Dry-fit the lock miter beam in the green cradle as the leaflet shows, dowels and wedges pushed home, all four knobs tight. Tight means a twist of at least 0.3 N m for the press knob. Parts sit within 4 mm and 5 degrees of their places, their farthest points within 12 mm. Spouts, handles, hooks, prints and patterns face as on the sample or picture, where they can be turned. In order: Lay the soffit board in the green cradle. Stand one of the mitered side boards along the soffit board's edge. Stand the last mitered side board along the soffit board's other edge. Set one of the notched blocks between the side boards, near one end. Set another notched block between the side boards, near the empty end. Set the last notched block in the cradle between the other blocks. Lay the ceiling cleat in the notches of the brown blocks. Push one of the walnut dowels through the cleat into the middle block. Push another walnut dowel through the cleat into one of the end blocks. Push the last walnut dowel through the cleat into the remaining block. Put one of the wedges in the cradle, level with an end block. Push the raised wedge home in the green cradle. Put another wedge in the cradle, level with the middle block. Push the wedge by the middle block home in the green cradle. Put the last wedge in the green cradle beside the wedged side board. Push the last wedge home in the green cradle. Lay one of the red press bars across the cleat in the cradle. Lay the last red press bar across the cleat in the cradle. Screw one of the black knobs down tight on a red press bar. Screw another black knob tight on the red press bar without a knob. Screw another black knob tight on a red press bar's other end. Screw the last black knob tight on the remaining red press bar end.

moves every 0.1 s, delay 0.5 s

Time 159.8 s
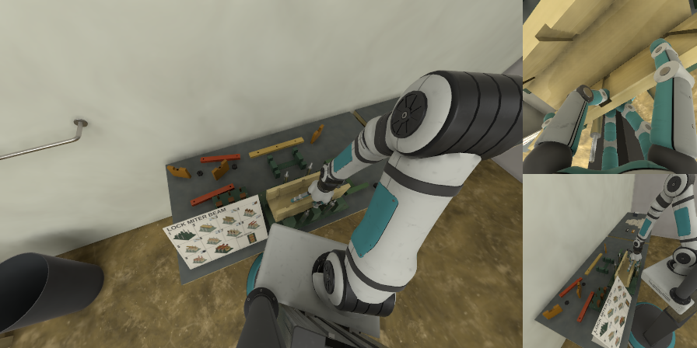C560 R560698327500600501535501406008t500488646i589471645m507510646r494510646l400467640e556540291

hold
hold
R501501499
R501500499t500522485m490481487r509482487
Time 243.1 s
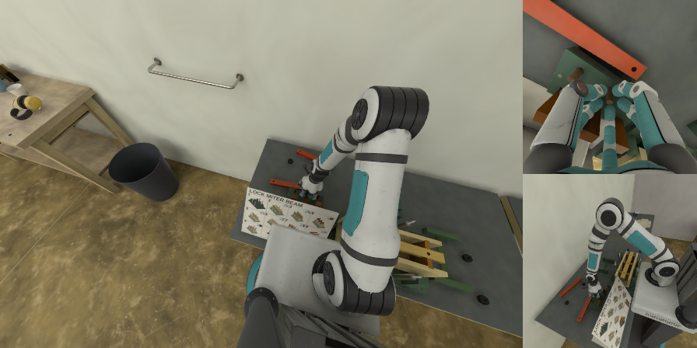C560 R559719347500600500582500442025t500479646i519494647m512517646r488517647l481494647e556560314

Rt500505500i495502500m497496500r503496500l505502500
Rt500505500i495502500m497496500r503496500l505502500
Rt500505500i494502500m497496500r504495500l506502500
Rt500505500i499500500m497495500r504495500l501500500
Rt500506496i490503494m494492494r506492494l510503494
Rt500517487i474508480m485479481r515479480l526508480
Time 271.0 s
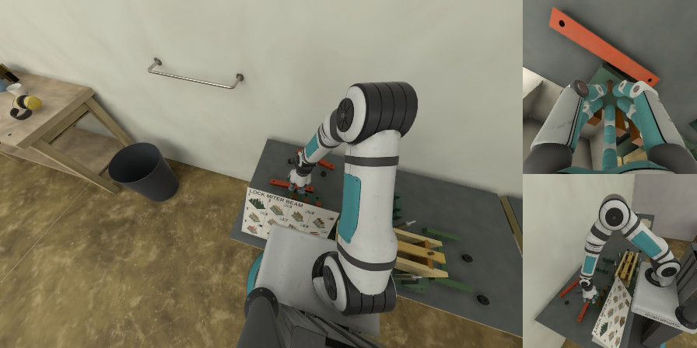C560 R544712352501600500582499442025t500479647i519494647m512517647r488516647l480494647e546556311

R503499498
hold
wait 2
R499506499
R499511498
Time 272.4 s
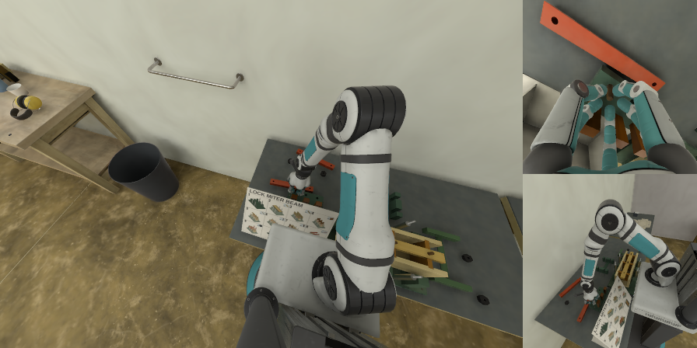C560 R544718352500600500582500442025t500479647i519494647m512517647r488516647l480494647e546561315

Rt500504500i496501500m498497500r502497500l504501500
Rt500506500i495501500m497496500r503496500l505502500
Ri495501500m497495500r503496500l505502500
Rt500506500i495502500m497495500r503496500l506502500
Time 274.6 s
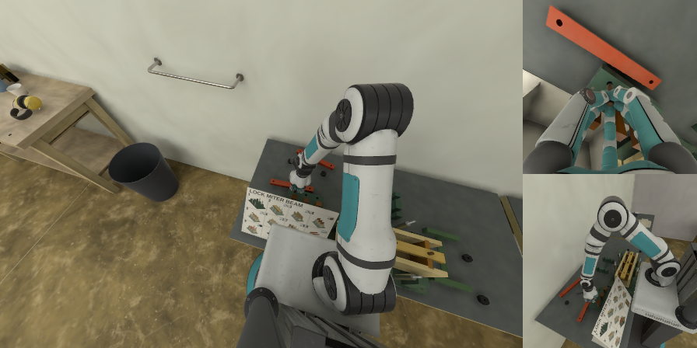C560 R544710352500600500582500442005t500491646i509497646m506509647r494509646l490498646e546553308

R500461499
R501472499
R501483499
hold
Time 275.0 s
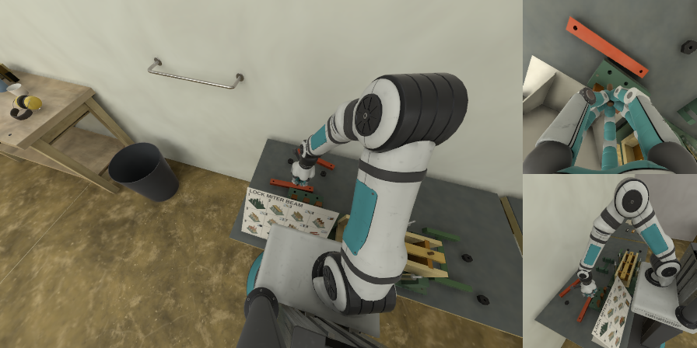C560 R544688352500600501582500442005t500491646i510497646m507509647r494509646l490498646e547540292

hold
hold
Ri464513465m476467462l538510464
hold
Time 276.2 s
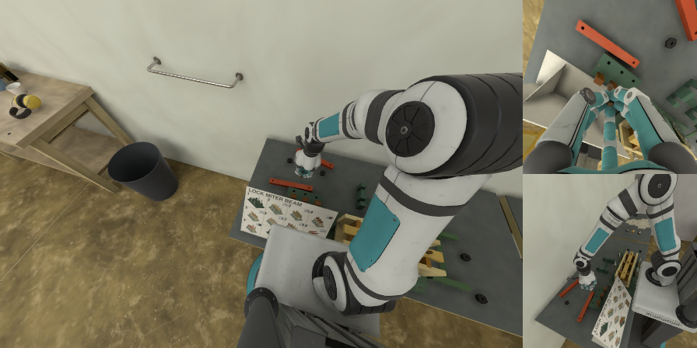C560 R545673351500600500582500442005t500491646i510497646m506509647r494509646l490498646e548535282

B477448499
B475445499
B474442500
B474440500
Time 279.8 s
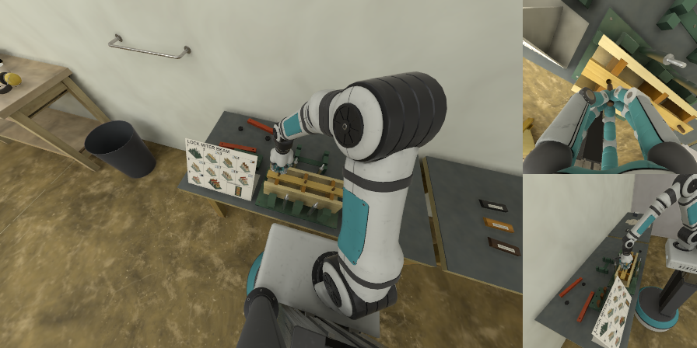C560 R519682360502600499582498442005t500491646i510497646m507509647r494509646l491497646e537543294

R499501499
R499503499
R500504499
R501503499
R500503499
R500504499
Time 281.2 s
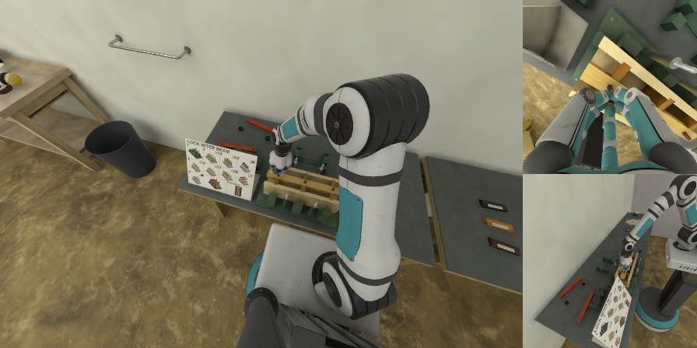C560 R518686361502600500582498442005t500491646i510497646m507509646r494509646l491497646e536546297

R501511498
R501511498
R501511498t500529477i463512464m476468463r523468464l538512463
R502511498
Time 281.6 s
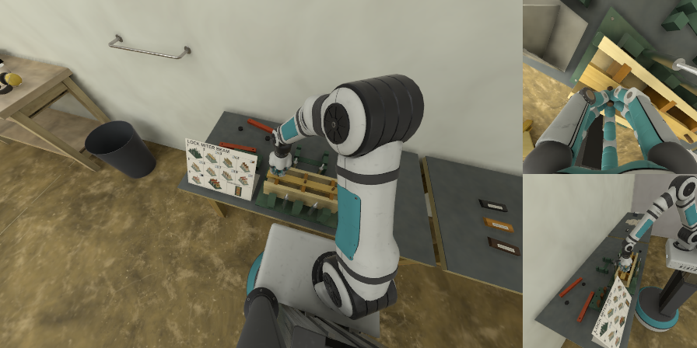C560 R518688361502600500582498442005t500491646i510497646m507509646r494509646l491497646e535547299

R502511498
R501511498
R501512498
R502512498
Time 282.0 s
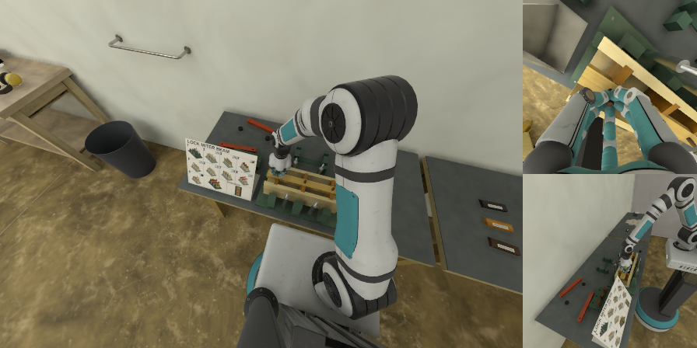C560 R518690361502600500582498442005t500491646i510497646m507509646r494509646l491497646e535548300

R502511498
R501511498
R501513498
R502515497
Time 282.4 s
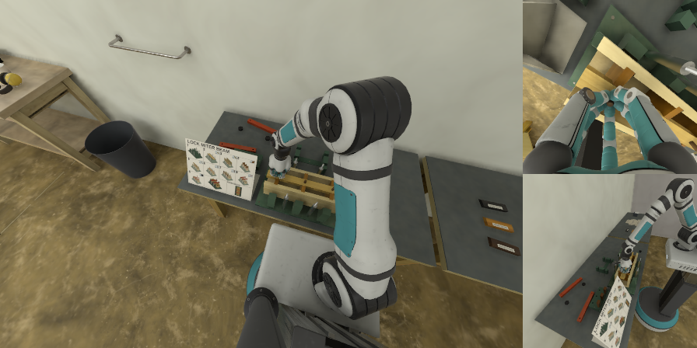C560 R518693361502600500582498442005t500491646i510497646m506509646r493509646l491498646e534549302

R502518497
R502519497499500499500
R501500501500500500500
hold
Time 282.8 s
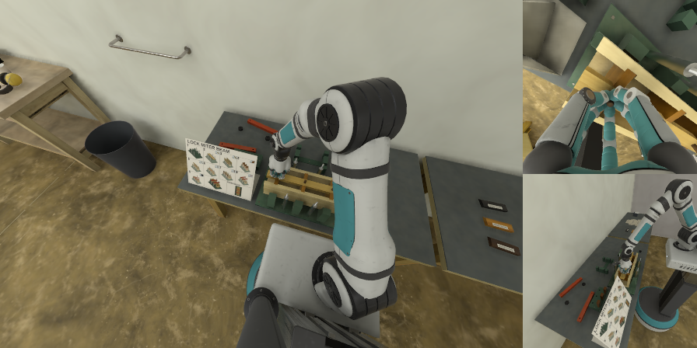C560 R518694361502600500582498442005t500491646i509497646m506509646r493509646l491498646e534550303

hold
hold
hold
hold
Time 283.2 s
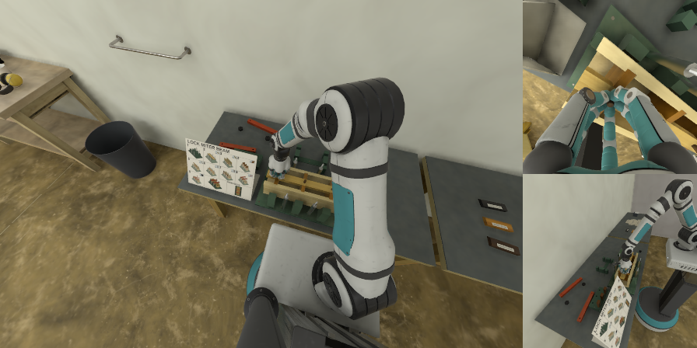C560 R518694362503600501582498442005t500491646i510497646m506509646r493509646l491498646e534550303

R501499499
hold
hold
hold
R501499499
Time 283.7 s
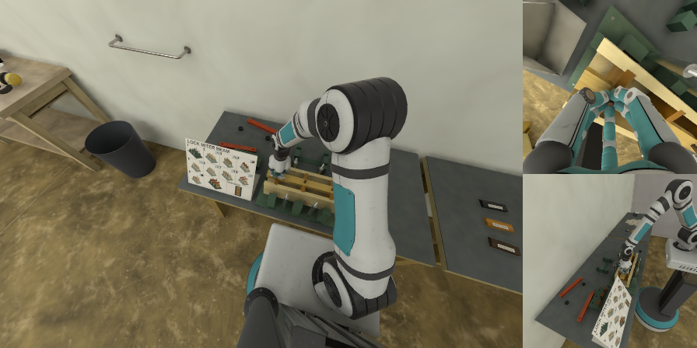C560 R518693361502600500582498442005t500491646i510497646m506509646r493509646l491498646e534549302

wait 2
Rr524468464l537512463
Rt500525481i468511471m479471470r522472471l533510470
Rt500511493i485506490m490486490r511487490l515505490
Rt500499500i501501500m499500500r502500500l498500500
Rt500499500i502501500m499500500l498500500
Rt500499500i502501500m500500499r502500500l498500500
Rt500499499i502501499m500500499r501500499l499500499
Rt500498499i502500499m501501499r500501498l498500499
Rt500494499i506498499m503504499r497504498l494498499
Rt500492500i506498500m505507499r495507498l492497500
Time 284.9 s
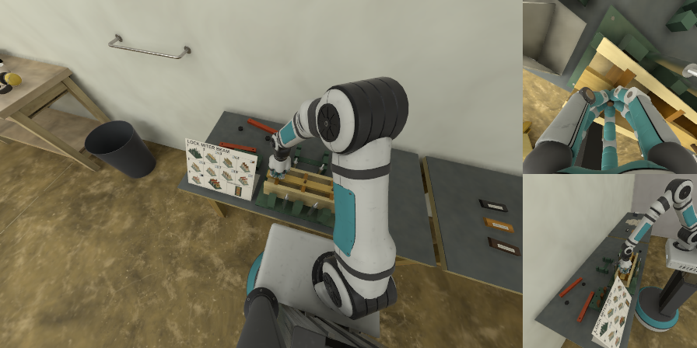C560 R518693361502600500582499442008t500489647i511496647m507510647r493510647l489497647e534549301

Ri505498501m504506500r495507500l494497501
Rt500498501i502499501m502502501r498503501l498498501
R501492499t500497501i504498501m502502501r498503502l497498501
R501483500500499500500t500494500i507497500m503504500r497504501l494498500
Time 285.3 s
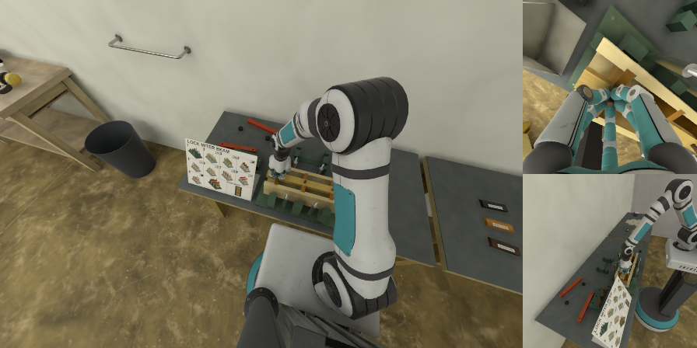C560 R518693361502600500582499442012t500486646i514496646m508512646r492512646l486497646e534549301

R500476504500492500500t500490500i509496500m505507500r494507500l491497500
R499474510500482500500t500490500i510496500m506508500r494508500l491497500
R498479514500473500500
R498488516500469500500m503504500
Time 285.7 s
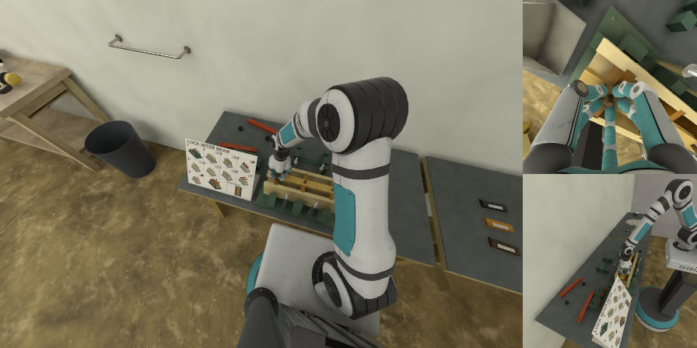C560 R518692361502600501582499442025t500480647i519495646m512517647r488518646l480494647e535549301

R498495516500468500500r499501500
R498497516500467500500
R497499516500467500500
R498500516500467500500
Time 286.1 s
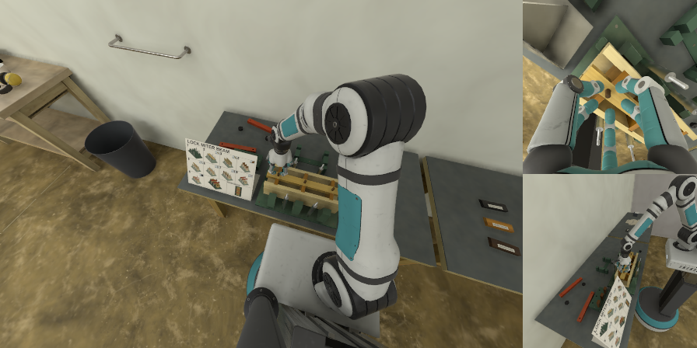C560 R518682366502600501595499469046t500469647i530490646m518525647r482525647l471491647e536546297

R498501516500467501500
R498501516500467501500
R498501516500467500500
R498502516500467500500
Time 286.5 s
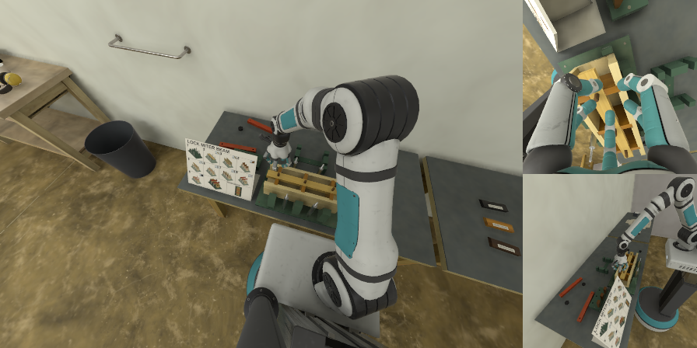C560 R516682374501600502599498517048t500468647i531490646m519526647r481526647l470490647e535548300

R497502516500467500500
R496502515500467500500
R495503515500467500500
R495503515500467500500
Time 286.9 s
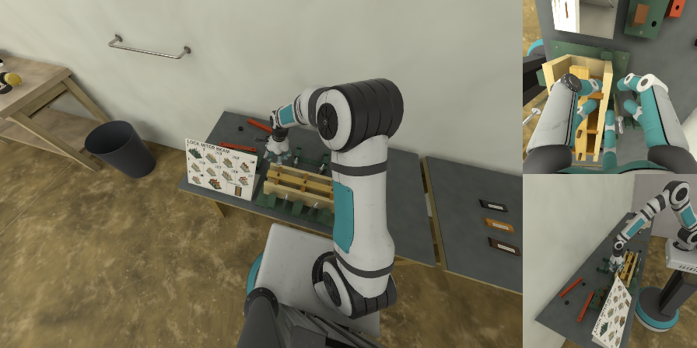C560 R515683381500600501579499561048t500468647i531490646m519526647r481526647l470490647e535552305

R494503514500467500500
R493502514501467500500
R491502513501468500500
R490503512500468500500
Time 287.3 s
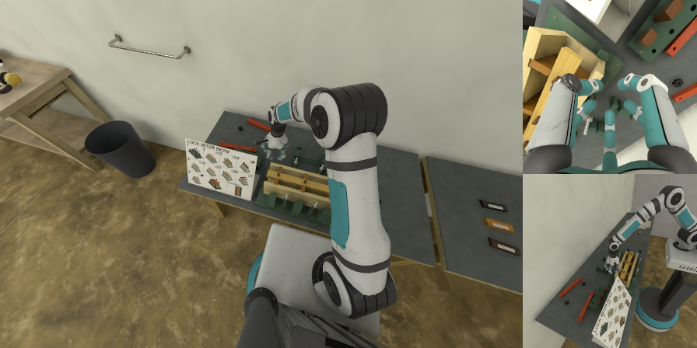C560 R513684388500600500541500591048t500468647i531490646m519526647r481526647l470490647e534557310

R489503511500467500500
R488503510500467500500
R487503509500467500500
R486503508500467500500
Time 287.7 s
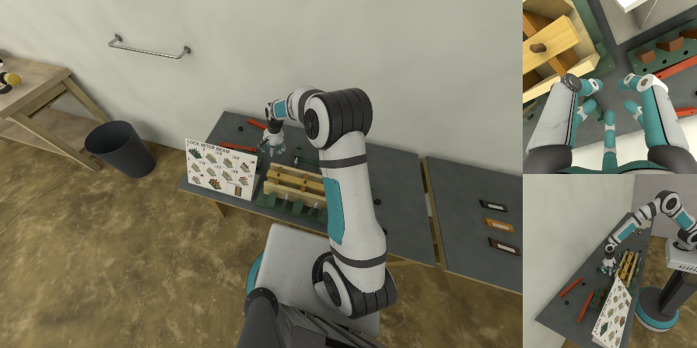C560 R510685394500600501500499600048t500468647i531490646m519526647r481526647l470490647e532562313

R486503506500467500500
R485503505500467500500
R484502504500467501500
R484502504501467501500
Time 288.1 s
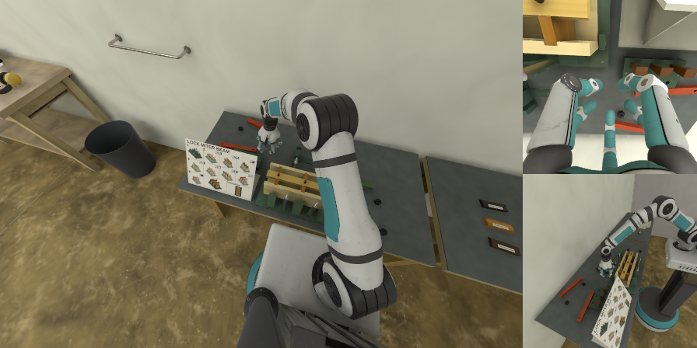C560 R504688399500600500447500585048t500468647i531490646m519526647r481526647l470490647e529568317

R484502503501467500500
R484503501500467500500
R483502500500468500500
R484502500501468500500
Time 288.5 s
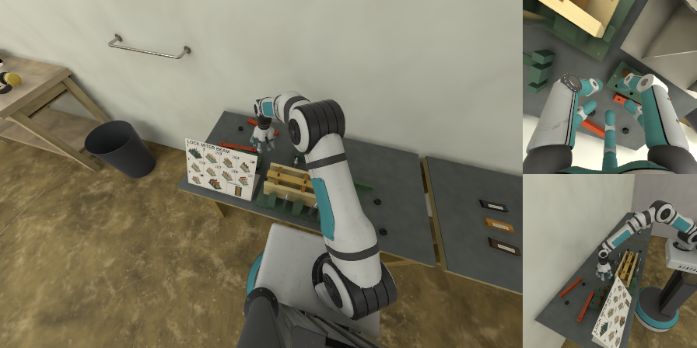C560 R498689401499600499417500555048t500468647i531490646m519526647r481526647l470490647e526573319

R484503500501467500500
R483503500500467500500
R484504500500467500500
R484505500500467500500
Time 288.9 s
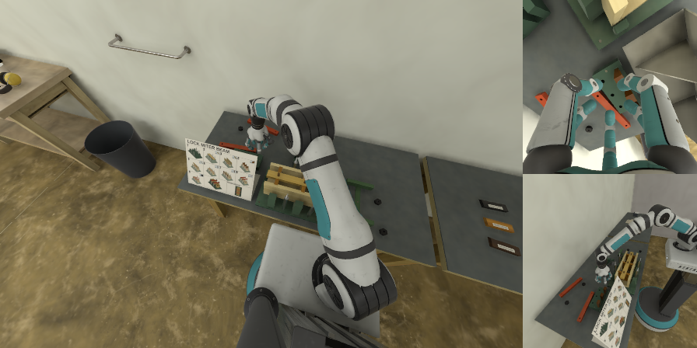C560 R491690403500600499401500510048t500468647i531490646m519526647r481526647l470490647e523577320

R484505500501467500500
R485506500501468501500
R486507500500468501500
R486510500500467500500
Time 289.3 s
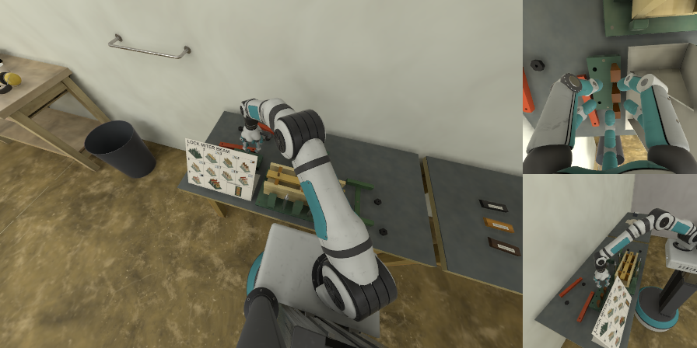C560 R483692403500600499408500462048t500468647i531490646m519526647r481526647l470490647e519581321

R487514499501470500500
R488518499501474500500
R492519499500483500500
R497517499500492500500
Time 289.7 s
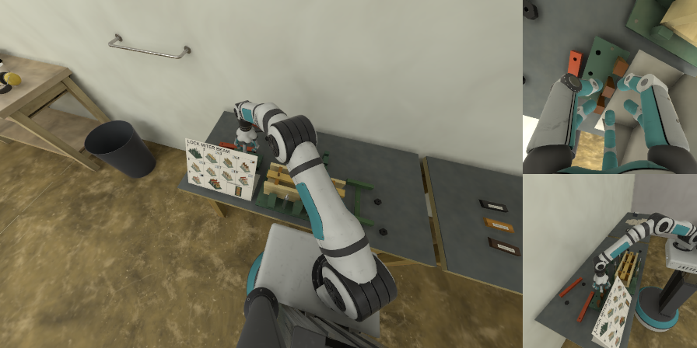C560 R476696404500600500441500419048t500468647i531490646m519526647r481526647l470490647e515586322

R500510499
hold
hold
hold
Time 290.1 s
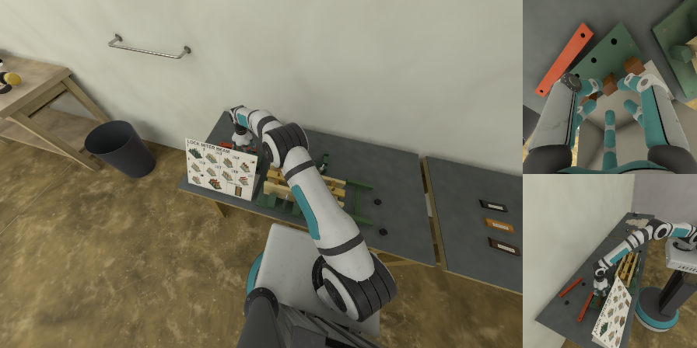C560 R471704404501600500469500405048t500468647i531490646m519526647r481526647l470490647e512594323

R501499499
R501501499
R501507498
R501511498
R501512498
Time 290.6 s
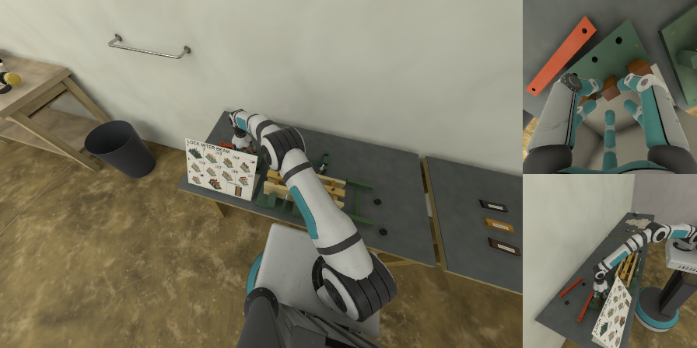C560 R471706404501600500470500405048t500468647i531490646m519526647r481526647l470490647e512596323

R501509499
R501507499
R501505499
R501502498500500501500
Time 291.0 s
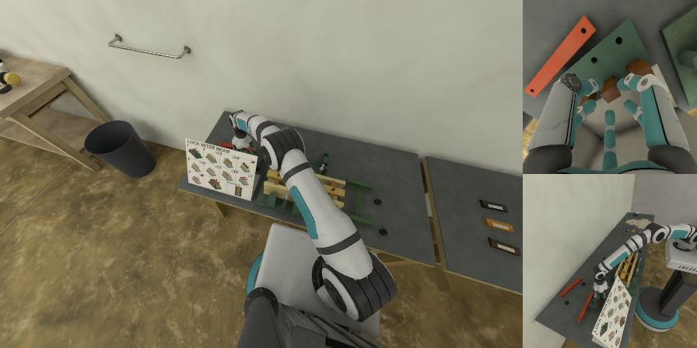C560 R471709404501600500470500405048t500468647i531490646m519526647r481526647l470490647e512598323

hold
hold
R500499499
Rt500501500i499500500m499499500r501499500l501500500
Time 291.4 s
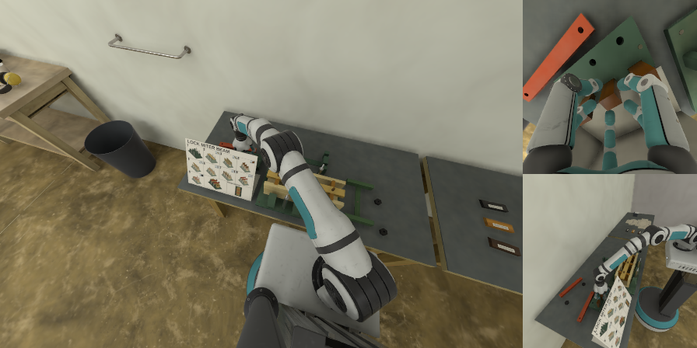C560 R471713404501600500470500405048t500468647i531490646m519526647r481526647l470490647e512601324

Rt500505500i496501500m497496500r503496500l505501500
Rt500508500i493503500m495494500r505493500l508502500
Rt500511500i490504500m494492500r506491500l510503500
Rt500506500i489504500m494491500r506491500
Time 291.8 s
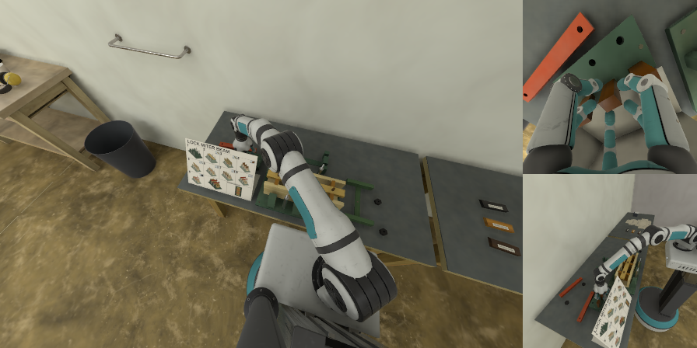C560 R471713404500600500470500405048t500468647i531490646m519526647r481526647l470490647e512601324

Rt500505500i495501500m497496500r503495500l506502500
Ri499500499m498497499l503501499
Rt500505498i493502496m496494496r504494496l508503496
Rt500512493i482506489m490486490r510486489l518506489
